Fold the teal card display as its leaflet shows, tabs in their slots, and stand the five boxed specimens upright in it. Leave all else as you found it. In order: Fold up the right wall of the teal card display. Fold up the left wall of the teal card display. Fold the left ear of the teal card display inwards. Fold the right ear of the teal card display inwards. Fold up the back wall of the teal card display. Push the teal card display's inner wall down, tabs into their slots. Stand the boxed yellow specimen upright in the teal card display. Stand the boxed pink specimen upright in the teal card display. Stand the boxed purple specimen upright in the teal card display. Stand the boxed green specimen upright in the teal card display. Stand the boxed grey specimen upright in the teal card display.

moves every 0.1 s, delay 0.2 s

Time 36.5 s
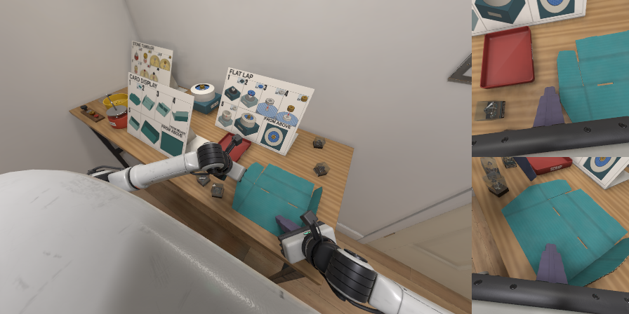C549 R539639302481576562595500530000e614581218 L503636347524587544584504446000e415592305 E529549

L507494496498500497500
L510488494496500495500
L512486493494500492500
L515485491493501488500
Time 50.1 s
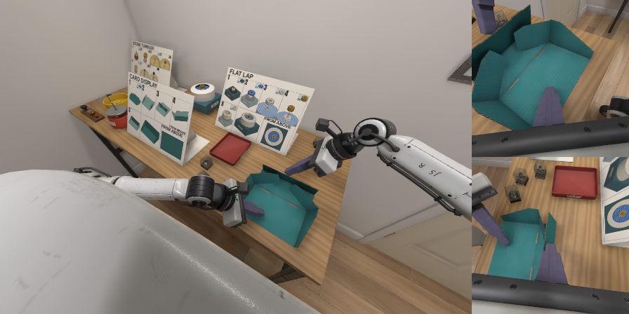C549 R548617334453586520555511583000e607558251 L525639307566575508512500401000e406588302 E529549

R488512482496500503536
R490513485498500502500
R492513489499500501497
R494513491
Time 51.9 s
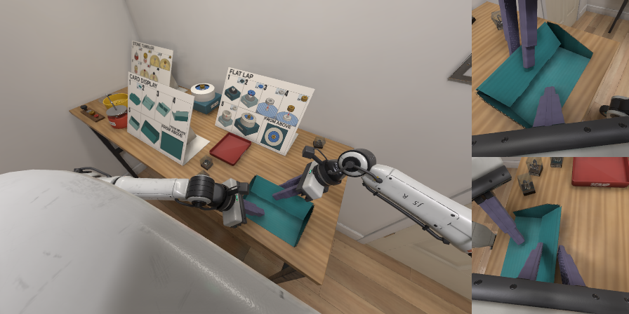C549 R540633323453586519555511583028e609566244 L525639307566575508512500401000e406588302 E529549

R503505505505500497500
R502502504503500498500
R503501504502500499491
R503501505501500499491
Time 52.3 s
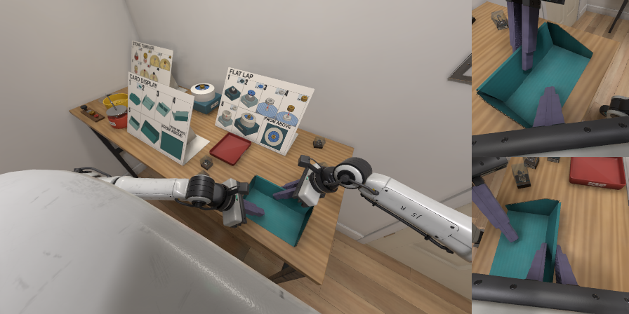C549 R541635324457586526555502583018e610566243 L525639307566575508512500401000e406588302 E529549

R502502504
R502502503502500498492
R502502503502500498493
R502502503502500499493
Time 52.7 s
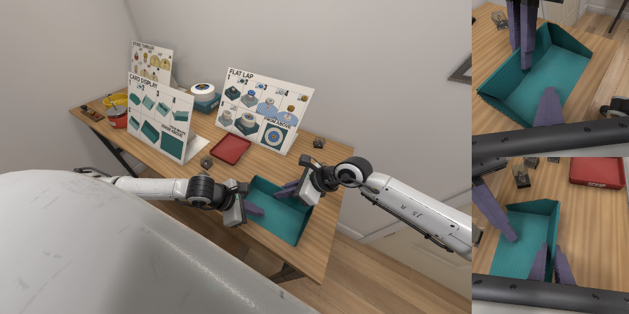C549 R541635324457586526555502584015e610566244 L525639307566575508512500401000e406588302 E529549

hold
hold
hold
hold
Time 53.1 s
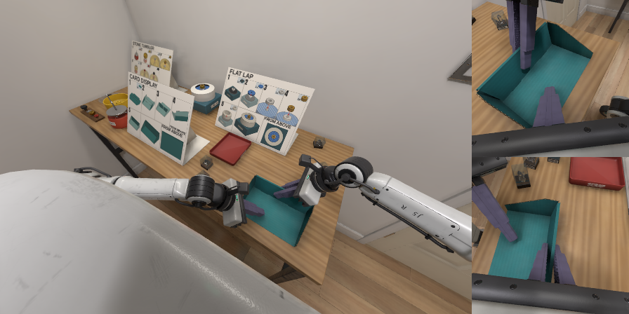C549 R541635324457586526555502584013e610566243 L525639307566575508512500401000e406588302 E529549

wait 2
R501501503
R501499503
hold
R501499502501500499494
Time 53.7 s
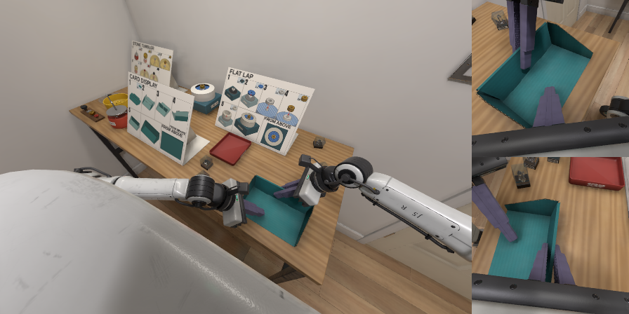C549 R541634324457586527555502584012e610566243 L525639307566575508512500401000e406588302 E529549

R501499502501500499494
R501499501501500499495
hold
R500500501
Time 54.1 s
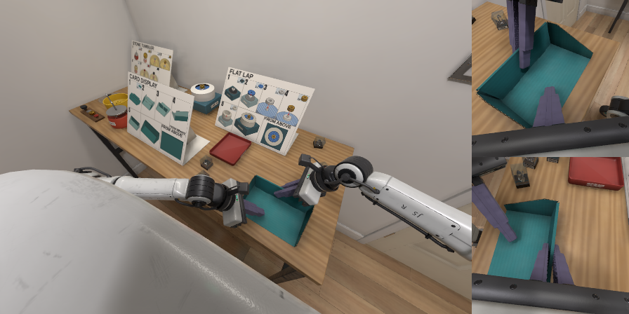C549 R541634324458587527555501584010e610566243 L525639307566575508512500401000e406588302 E529549

hold
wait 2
R499503500
R499507500
R500511500
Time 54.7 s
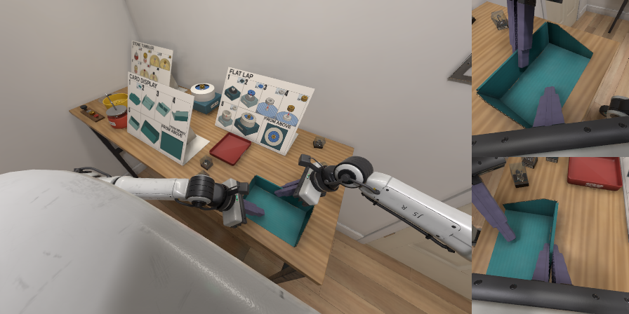C549 R541634324458587528555500584006e610566243 L525639307566575508512500401000e406588302 E529549

R500515501
hold
hold
hold
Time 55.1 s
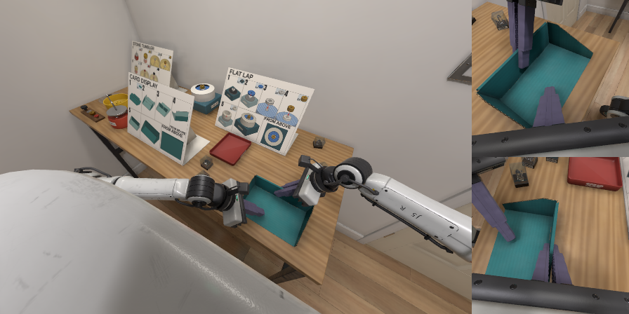C549 R541635325458586528555500584007e610567244 L525639307566575508512501401000e406588302 E529549

hold
R501510500
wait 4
R501505500499500499526
R501502500
R501501500
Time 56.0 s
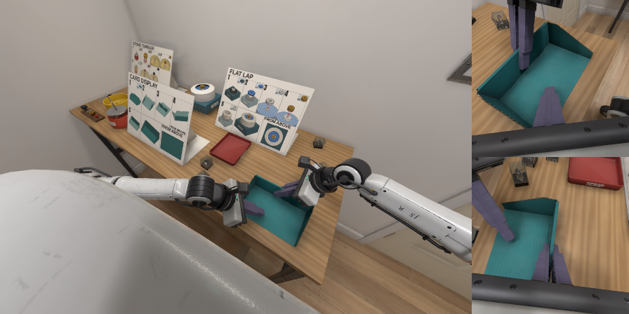C549 R541636325458586528555500584006e610567244 L525639307566575508512500401000e406588302 E529549

hold
hold
R500500501500500500500
hold
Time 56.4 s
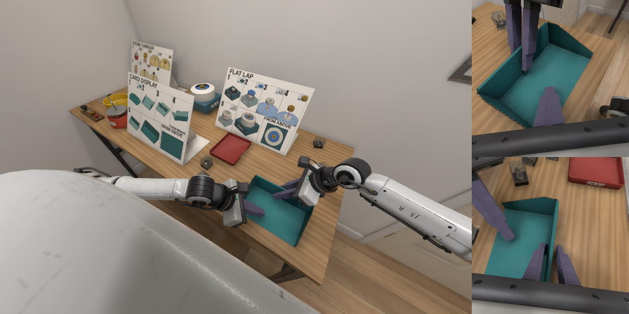C549 R541636325458587527555500584032e609567243 L525639307566575508512500401000e406588302 E529549

hold
R500501500
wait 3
R501480501 L498487501
R502460501500501500503 L499465502
R508460504500503500500 L504453504
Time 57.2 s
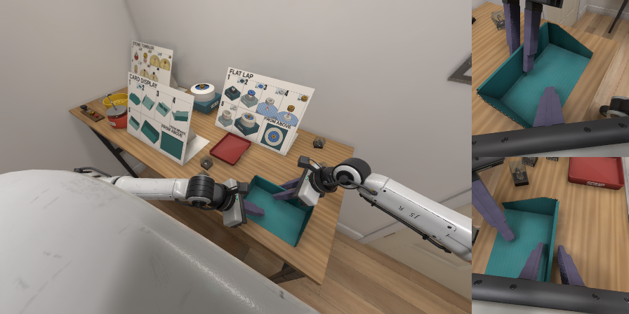C549 R541635324458587527555500584032e609566243 L525639307565576508512500401000e406588302 E529549

R517471508500506500508 L506458507499499501514
R528485514500511501500 L503473512497493503508
R538495519501515501506 L497487516496487505513
R543500520501516500500 L491495516495484506500
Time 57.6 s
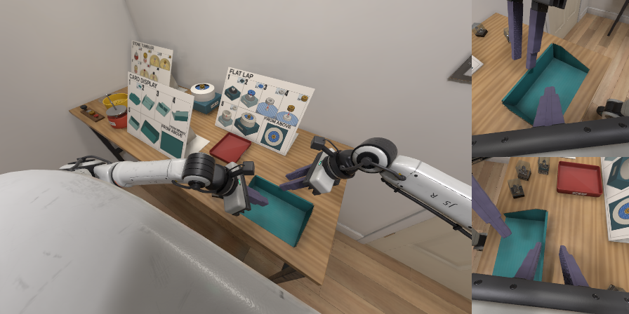C549 R549619328461586532563500578040e614559242 L526620310562578509517498401000e411585309 E529549

R543501521501517500506 L487499515495484506506
R543501521501517501500 L485501514495484505500e503497504
R544501521501517501506 L483501513495484506506
R544500520501517500500 L482500512495484506500
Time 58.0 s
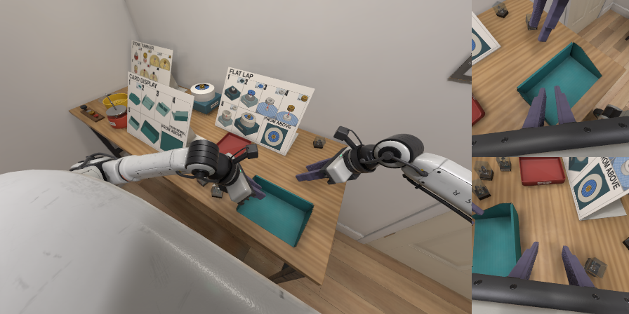C549 R565619336468586541579500562052e615558239 L522618316554583516537494407019e414586311 E529549

R544500520501517500506 L481500511494484506507
R544500520501517500500 L480500509494484506500
R540500519501515500500 L479500508495484506506
R524500511501509500500 L478500507495484506500
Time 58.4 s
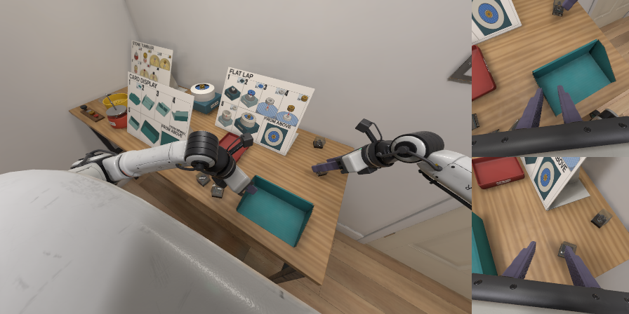C549 R588619346480585549593501536064e616557239 L513618322540589520562490422032e415584312 E529549

R508500504 L477500506495484506506
R501500501500501499500 L477500505495484506500
L476500503495484506507e497493504
L475500502495484506500e494487507
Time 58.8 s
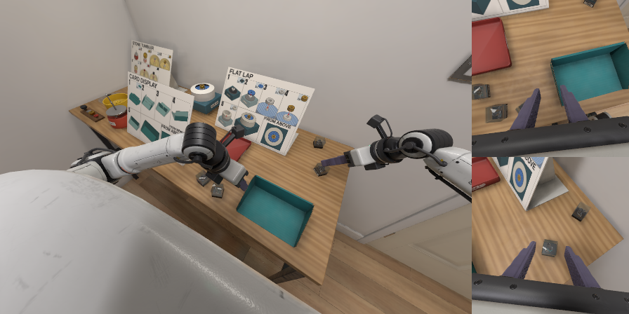C549 R594619349484584551596501529064e615557240 L504618324528593522578490438044e415584313 E529549

L475500501495485506506e493484507
L478499502494485506500e495484508
R500501499 L480499505494484506507e497484509
L481500507495484506500e498485508
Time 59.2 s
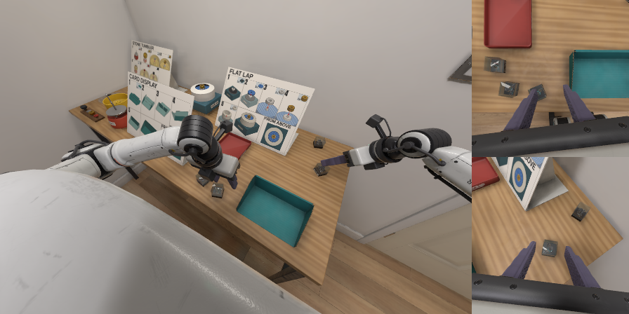C549 R594619349485585551596500528064e615557240 L492618325513597519593494463057e412577316 E529549

L483499507495485505500e498486507
L490500504497491503500e499492504
Le501498501
L500500500
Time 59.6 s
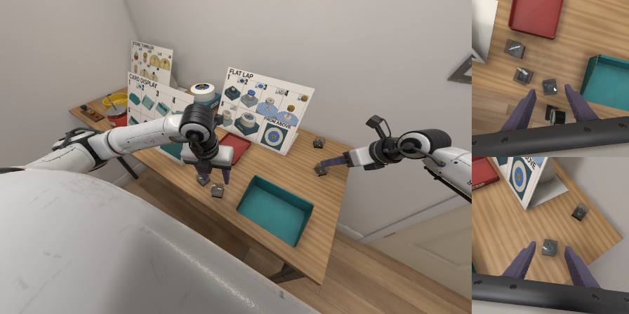C549 R594619349485585551596500528064e615557240 L485617328503599514598499482064e411572319 E529549

hold
R500503501 L500503500
R499516505500502500500 L501518501e496497499
R499530508500504500500 L501533502e496499497
R499534509500503500500 L501535503e497505495
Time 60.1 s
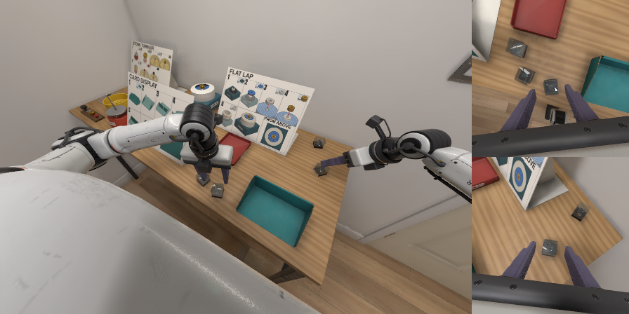C549 R594620349485585551596500528064e615557240 L485618328503599514598500483064e411572319 E529549

R499529508501502500500 L501531502500501500500e498507494
R499523506501502500500 L501525501
R499518504 L500519501
R499510502 L500510500500500500500
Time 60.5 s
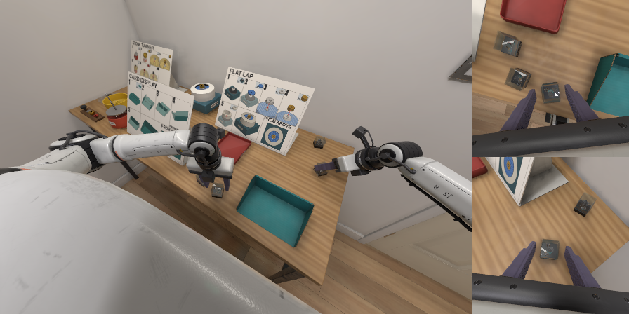C549 R594634353487584552597500524064e609564244 L486634329502599513598500482064e409574316 E529549

R500503501 L500503500
hold
R500500500500500500460 L499500500500500500460
R500500500500500500460 L500500500500500500460
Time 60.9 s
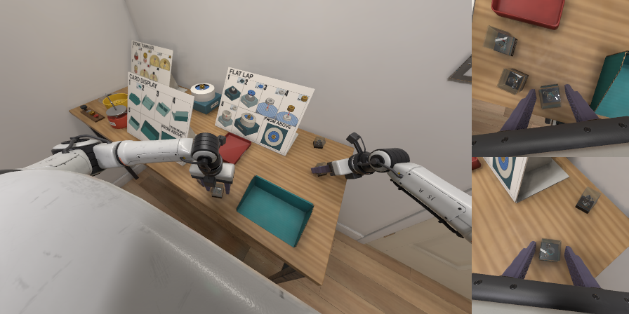C549 R593638354487584552597500523064e608566245 L486638329502599513598500482064e409575316 E529549

R500500500500500500460 L500500500500500500460
L500500500500500500460
R500500500500500500460 L500500500500500500490
R500500500500500500460 L500500500500500500490
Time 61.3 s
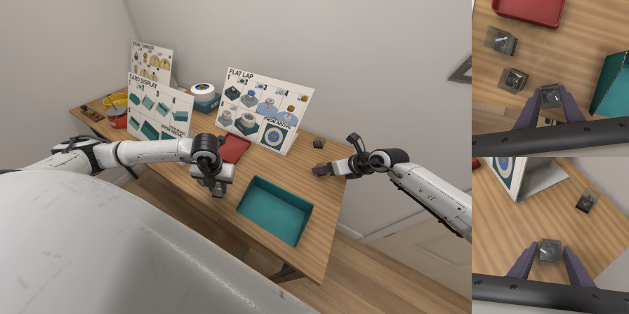C549 R593638354488584552597500523039e608566245 L486638329502599513598500482039e409575316 E529549

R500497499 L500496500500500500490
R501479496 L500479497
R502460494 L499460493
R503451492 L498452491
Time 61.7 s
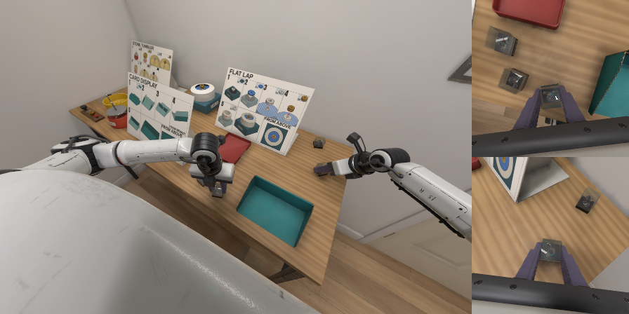C549 R593637353487584552597500523039e608565245 L486636329502599513598500482039e409574316 E529549

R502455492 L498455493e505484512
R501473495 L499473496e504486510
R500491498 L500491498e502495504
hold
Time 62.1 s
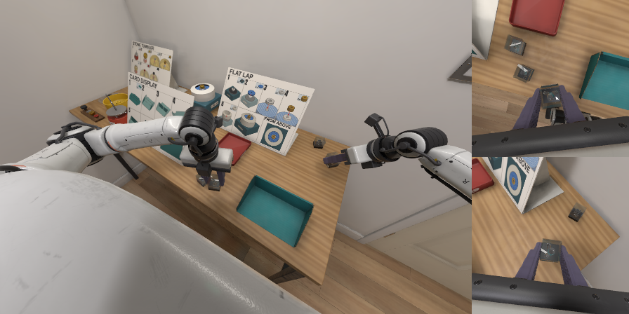C549 R594617350488584553597500523039e615557241 L485617326503599514598500482039e410569320 E529549

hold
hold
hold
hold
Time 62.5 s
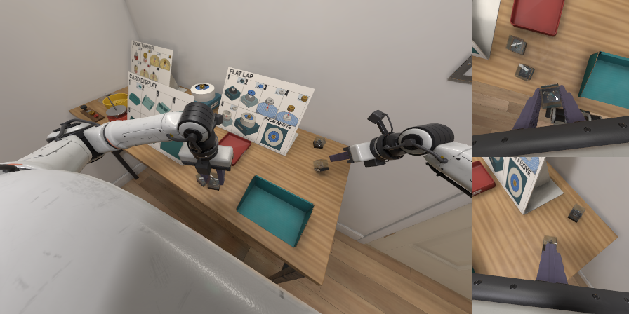C549 R594616350488584552597500523000e615556241 L485616325502599513598500482039e411567321 E529549

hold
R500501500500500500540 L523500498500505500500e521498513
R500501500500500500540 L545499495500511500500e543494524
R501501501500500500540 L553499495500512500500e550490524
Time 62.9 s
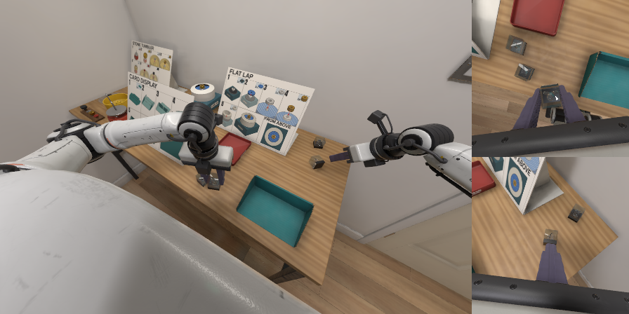C549 R594616350488584553597500523000e616556241 L489616325503599513598500479039e415567323 E529549

R500500500500500500540 L552499495500512499500e548494517
R499499500500500500540 L551499494500513499500e547494513
R500500500500500500540 L550499494500513499500e546490510
R501500500500500500528 L548502495500512499500
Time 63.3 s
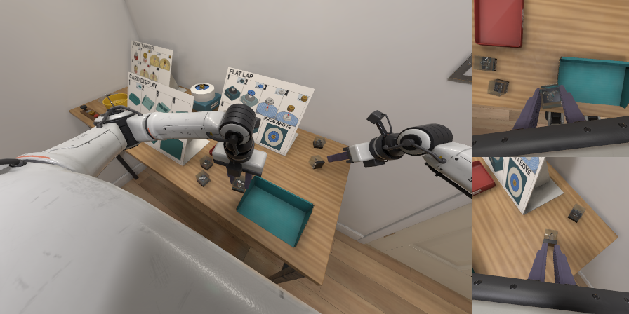C549 R594616350488584552597500523025e615556241 L509616323504599512593501463039e432565330 E529549

L543507496500511499500
L531518497500508499500
L519529498
L508536499500501498500
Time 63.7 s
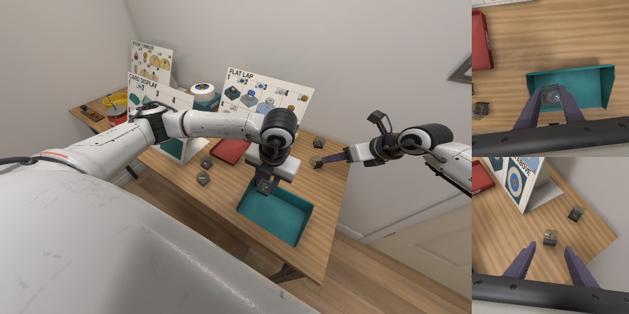C549 R594616350488584552597500523064e615556241 L529618320506599511585501447039e451562332 E529549

L501538499
L499530500
L500520500500500500514
L500510500500500500511
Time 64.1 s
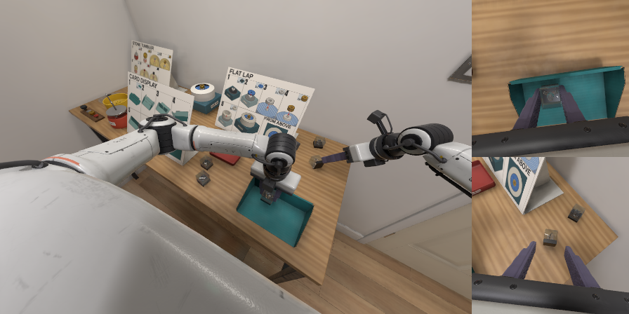C549 R594616350488584552597500523064e615556241 L532634320508599511584500445039e454569330 E529549

hold
hold
hold
hold
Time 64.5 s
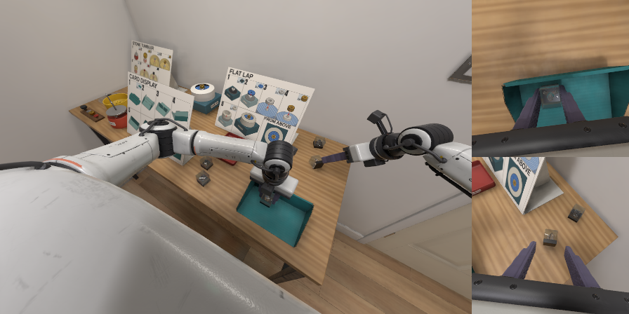C549 R594616350488584552597500523064e615556241 L532637320508599511584500445050e454571329 E529549

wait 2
R497511514494500499500 L500480500
R494521527488501497500 L500461500
R492525528488501497500 L495460502
R495525522491501497500 L489468503500501500503
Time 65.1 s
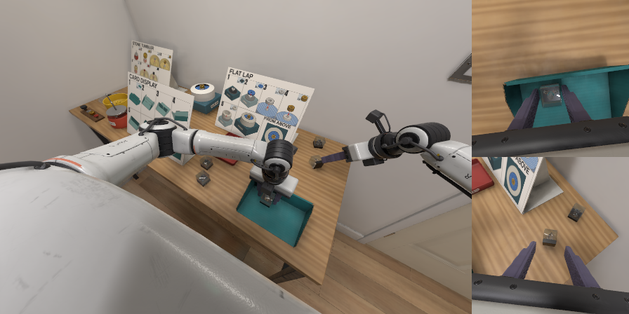C549 R593620354488587547597501523064e607556252 L532631320508599511584500445050e454568331 E529549

R497525514495500498500 L479478506502502499500
R498524508 L466490511503503498505
R499522505500501499500 L457498513503503498500
R499518504500501499460 L455500513503504498500
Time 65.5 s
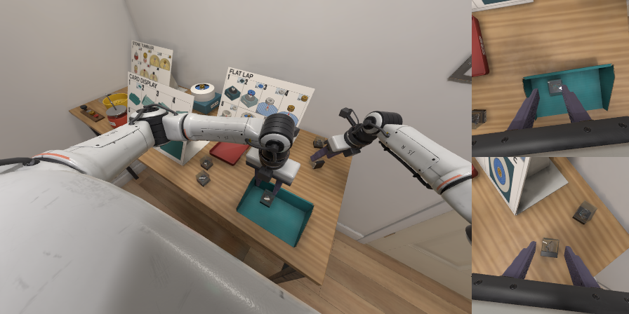C549 R591631362491593536597501523064e590557264 L525619322510599513582500443050e443563332 E529549

R499512503500500500460 L455499514503504498500
R500506501500500500460 L455500514503504498504
L455500514503504498500
R500500500500500499460 L455499514503504498503
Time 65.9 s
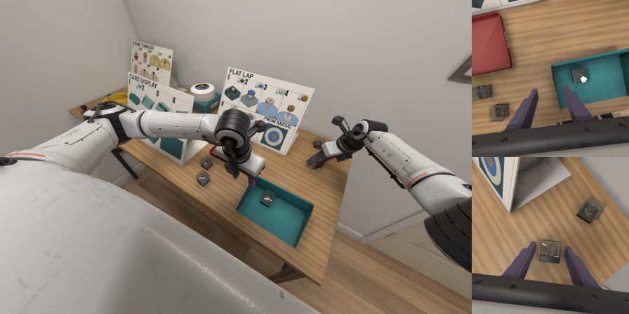C549 R591638364491593536597501522064e584559267 L505618329515597518579499439059e418559328 E529549

R500499500500500500461 L455499514503504497500
L454500514503504497500
L455500513503504498500
L455500513503504498500
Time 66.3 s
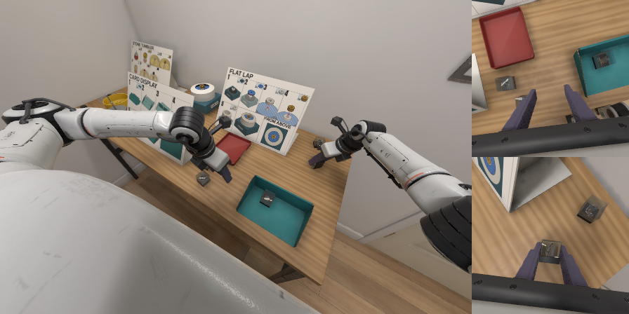C549 R591638364492593536597500522039e584559267 L487618334519596521575499434062e399552318 E529549

R501491498 L467499510503502498500
R502477495 L485499505501501499503
R503468492
R502467491
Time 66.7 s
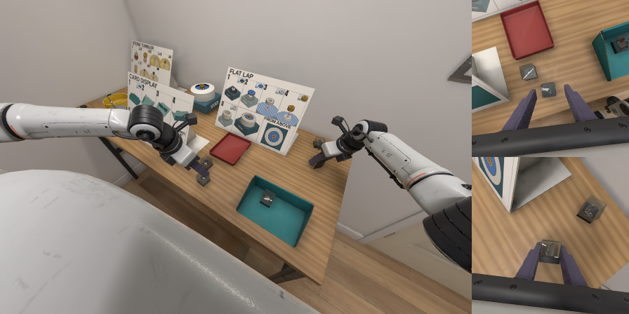C549 R591634363492593536598500522039e590557265 L469618340524594525572500430062e382539301 E529549

R500476493
R500489497500500500500
hold
hold
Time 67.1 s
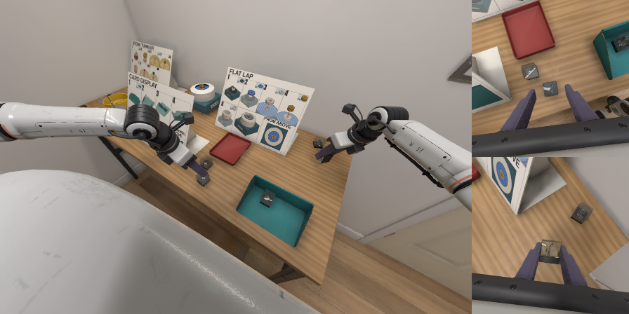C549 R592623360492593536598500522039e597553261 L469618340524594524571499430065e382539302 E529549

hold
hold
R499501492507497504500 L502518502500498500500
R497501484513493507500 L504534504500497500500
R498500480515492509500 L505536504501497501500
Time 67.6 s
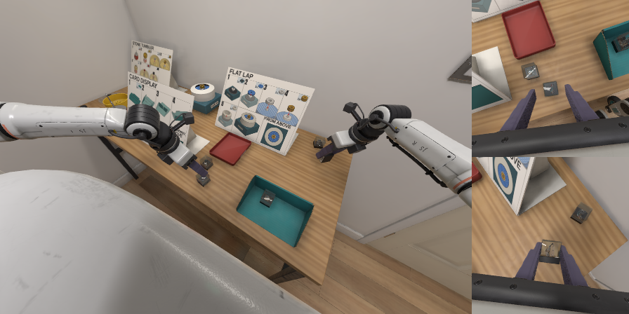C549 R592623360492593536598500522039e597553261 L469618340524594524571500430065e382539302 E529549

R496498480515492509500 L504530504
R496498480516492509500 L502525503500499500500
R496498479516492509500 L501519502500499500460
R497498479515493509500 L501510501500499500460
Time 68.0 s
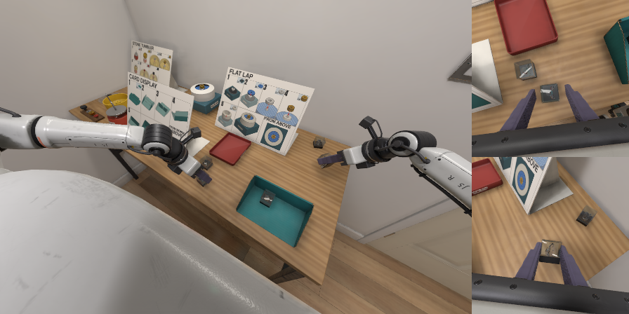C549 R590622351475579556594505534039e615563237 L471634342522594525574500433065e387547307 E529549

R497498479515493509500 L500502500500500500460
R496497479515492508500
R497497479515492508500 L500500500
R497498479515492508500 L501500500500500500460
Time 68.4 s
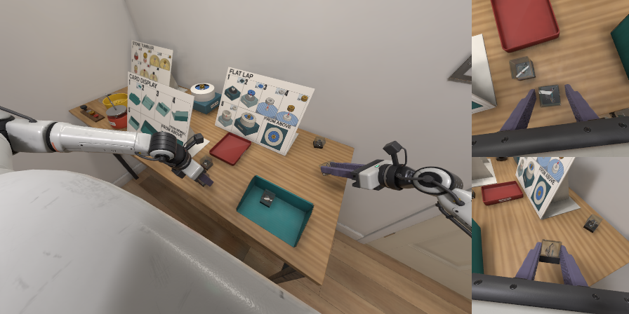C549 R589622343461563567589507544039e619570223 L471638342522594525575500433065e387548308 E529549

R497498478516493508500 L500500500500500500490
R497497478516493508500 L500500500500500500490
R497497478516492508500 L500500500500500500490
R497499479516492508500
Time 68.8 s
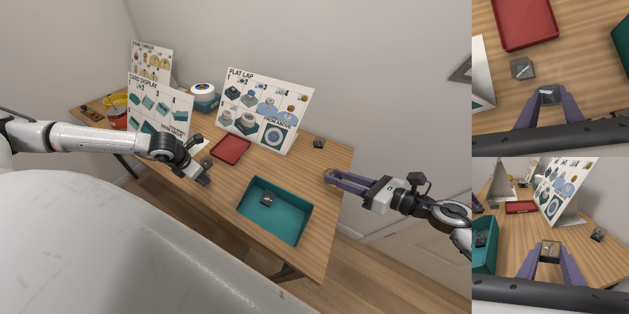C549 R588620333447541574583506556039e616581209 L471638342522594525575500433039e387548308 E529549

R497503481516493509500 L500497500
R498511487515495510500 L497479498
R499518494514498511500 L495461495
R499522497512500510500 L494454494
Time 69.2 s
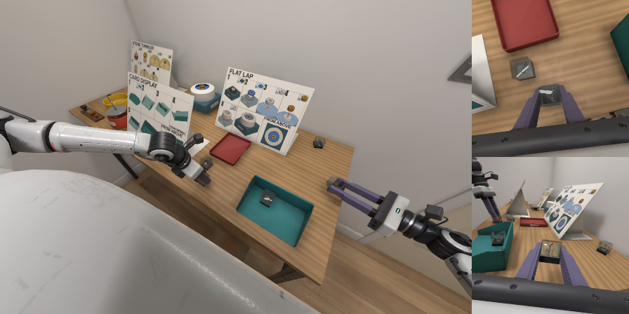C549 R587621323434511574575501566039e605594206 L471636342522594525575500433039e386546307 E529549

R499523499510500508500 L495457494
R499520501506500505500 L497472496
R498516501501500502525 L499490499
R499510500 L500499500
